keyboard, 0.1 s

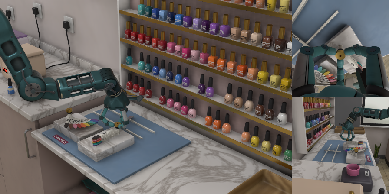R -116 828 1487, 0 100 0, -43 0 -90, 24, tips 0 -20 136, 17 10 136, -18 10 136. Base. Camera 1709, 0 43 91, 100 1 0

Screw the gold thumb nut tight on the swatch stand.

> z3
